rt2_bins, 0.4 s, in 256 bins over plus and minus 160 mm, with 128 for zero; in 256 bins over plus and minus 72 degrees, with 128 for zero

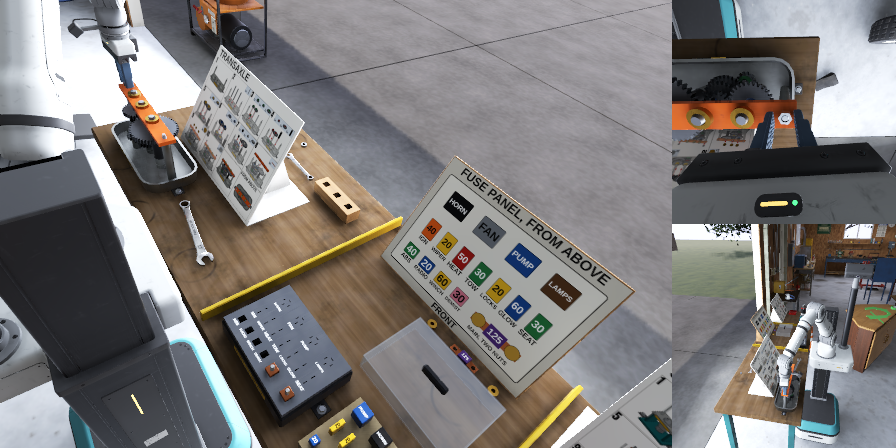R 580 -243 167, 0 1 -100, 100 10 0, 26. Base. Camera -583 -52 774, 52 -47 -71, -56 -82 13

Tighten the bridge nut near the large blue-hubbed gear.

0 128 128 128 128 128 211 194 128 128 128
